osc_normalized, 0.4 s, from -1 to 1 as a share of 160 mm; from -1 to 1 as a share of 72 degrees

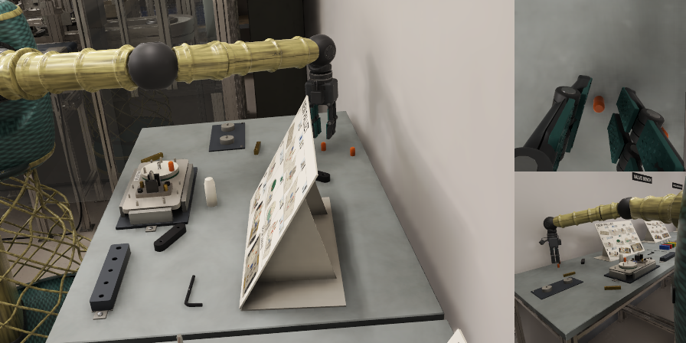R 895 -534 59, 1 0 -100, 68 -73 1, 30. Base. Camera 148 -1936 672, 32 85 -42, 92 -39 -8

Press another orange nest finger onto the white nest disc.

[0.018, 0.006, -0.154, 0.000, 0.000, 0.000, 0.46, 0.000, 0.000, 0.000]
